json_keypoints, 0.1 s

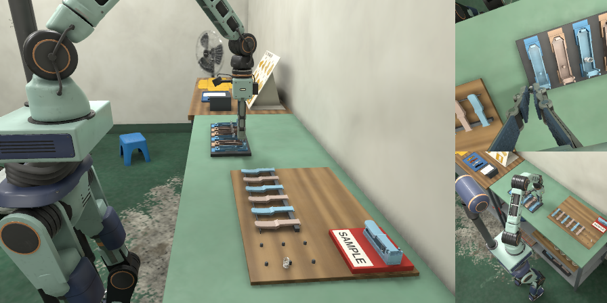R 495 231 88, 0 -1 -100, 4 100 -1, 10. Base. Camera 394 -793 435, 5 93 -38, 100 -5 0
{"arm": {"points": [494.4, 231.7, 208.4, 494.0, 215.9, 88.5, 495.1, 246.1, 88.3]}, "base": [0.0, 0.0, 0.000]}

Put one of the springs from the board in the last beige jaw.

{"arm": {"points": [484.1, 283.3, 207.4, 484.1, 269.4, 87.4, 484.6, 297.8, 87.5]}, "base": [-0.1, 0.0, 0.000]}
